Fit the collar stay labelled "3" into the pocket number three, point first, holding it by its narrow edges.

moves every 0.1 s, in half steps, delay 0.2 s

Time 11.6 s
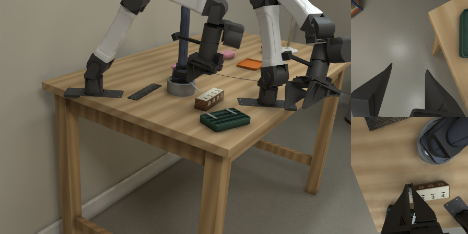C525 R514624588484598514552496585009 L592618532475581447460541582075

R508526498505498502500
hold
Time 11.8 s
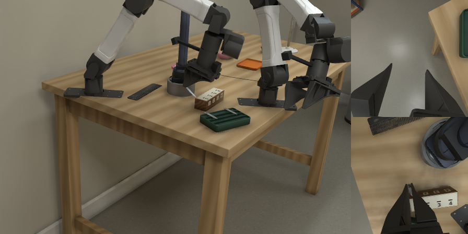C525 R513628588479596517552497585009 L592618532475581447460541582075

hold
hold
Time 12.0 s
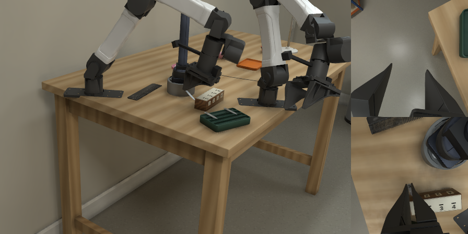C525 R513629588478596518552496585009 L592618532475581447460541582075

hold
R510492497499500494500
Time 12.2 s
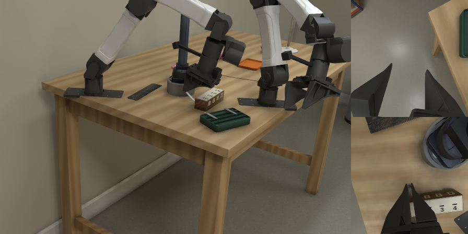C525 R514630588478596518552496585009 L592618532475581447460541582075

R516480492498500488500
R523472488496500484500
R528466485494502480500
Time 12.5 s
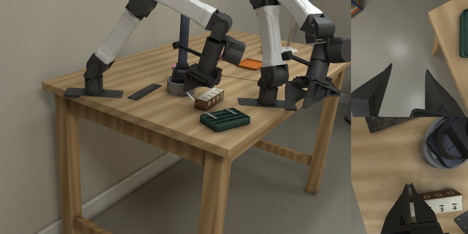C525 R514630588479596518552496585009 L592618532475581447460541582075

R531466482493502479509
R534466478493502479509
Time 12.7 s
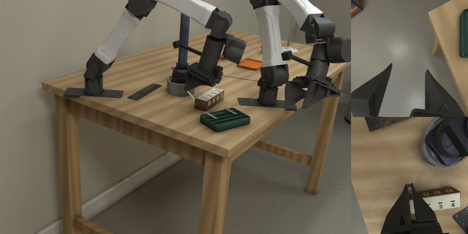C525 R515627587482597517553495585009 L592618532475581447460541582075

R539472475493502479500
R546478472494502480500
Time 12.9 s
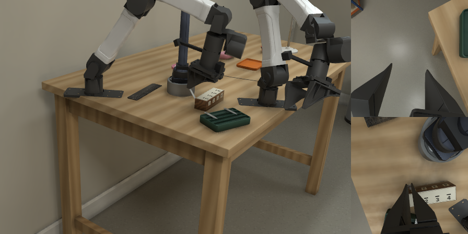C525 R517626586486598516553494585009 L592618532475581447460541582075

R548486471495502482509
R550496470495502487509
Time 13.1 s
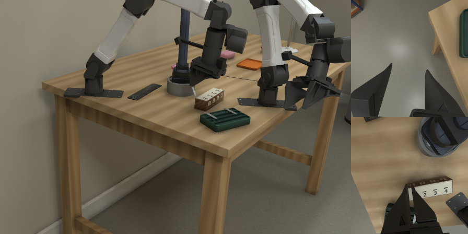C525 R520623584492599514553492584009 L592618532475581447460541582075

R546502472496502488509
R543504473497502490509
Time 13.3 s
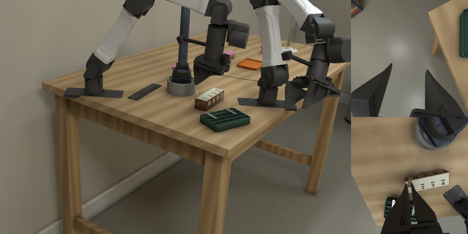C525 R523622582496599513554491584009 L592618532475581447460541582075

R535502477497502490509
R530500480496502493500
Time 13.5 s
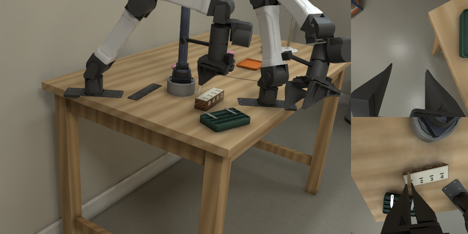C525 R527621580500599512554490583009 L592618532475581447460541582075

R522494482495504494500
R519486484491506496500
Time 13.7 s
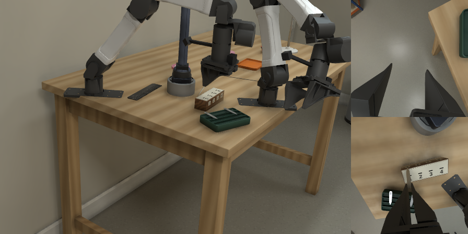C525 R530621578502599511555489583009 L592618532475581447460541582075

R525480496487504493500
R538478512483502489500
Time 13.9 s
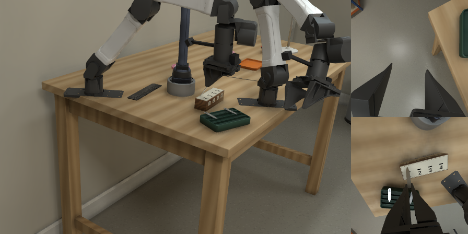C525 R532621577505599510555489583009 L592618532475581447460541582075

R544480533482500487500
R548482549484498486500
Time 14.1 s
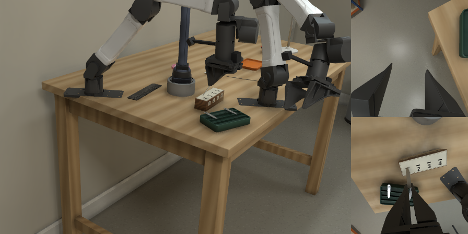C525 R534619576507599507555490583009 L592618532475581447460541582075

R544486554486496487500
R537490553490496489500
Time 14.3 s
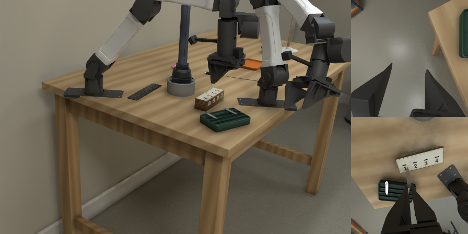C525 R537618579509599504553492584009 L592618532475581447460541582075

R527498540
R520502526
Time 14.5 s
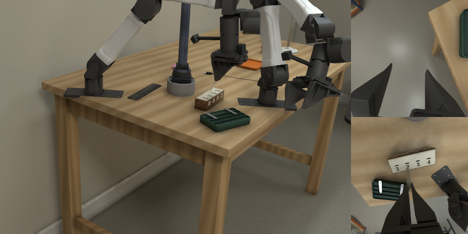C525 R540617584512599501551493585009 L592618532475581447460541582075

hold
R510504502496502497500
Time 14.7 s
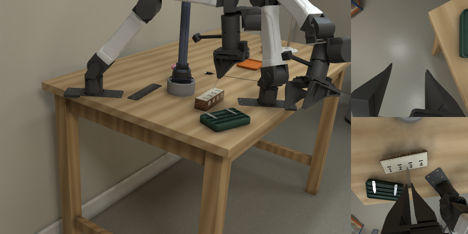C525 R541617588514599500550493586009 L592618532475581447460541582075

hold
hold
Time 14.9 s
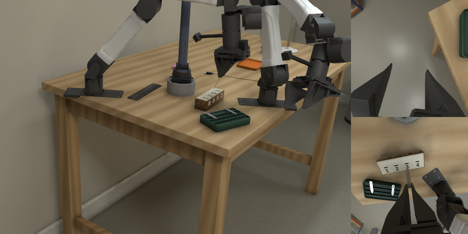C525 R542617589514599500550493586009 L592618532475581447460541582075

R500502500503504501500
R493500504507506505500
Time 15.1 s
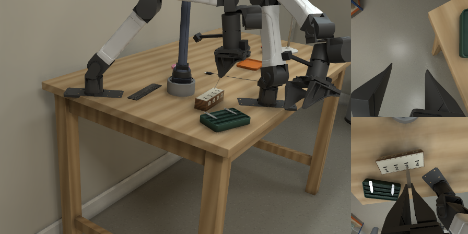C525 R542617589514599499550493586009 L592618532475581447460541582075

R493502504508508507500
R495504503
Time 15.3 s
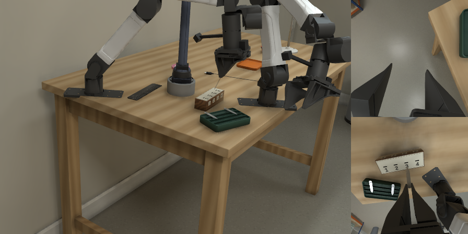C525 R542617588514599500550493586009 L592618532475581447460541582075

R495506503507506505500
hold
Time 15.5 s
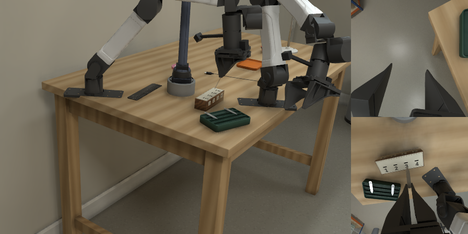C525 R542617588513599501552492585009 L592618532475581447460541582075

R496504502
R497504504504504503500
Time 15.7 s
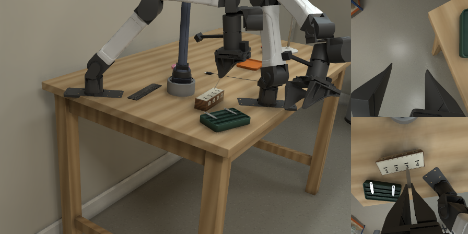C525 R542617588513599502552492585009 L592618532475581447460541582075

hold
hold
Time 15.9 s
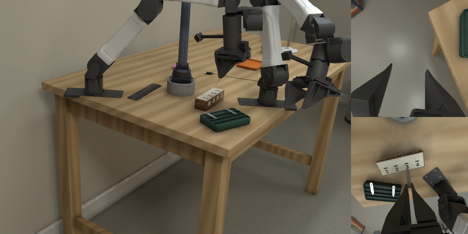C525 R542617588513599502552492585009 L592618532475581447460541582075

R498506501502500504500
R498512501500500504500
R500514500
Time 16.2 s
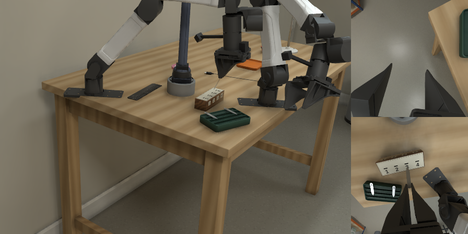C525 R542617588512599502553492584009 L592618532475581447460541582075

R498514501500498504500
R500514500
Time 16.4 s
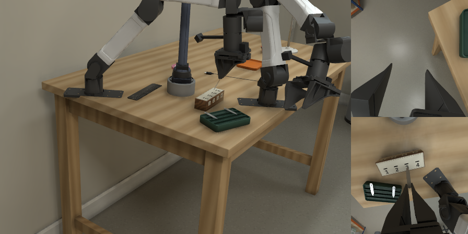C525 R542618588511599502553492585009 L592618532475581447460541582075

R500514500500500504500
R502514499
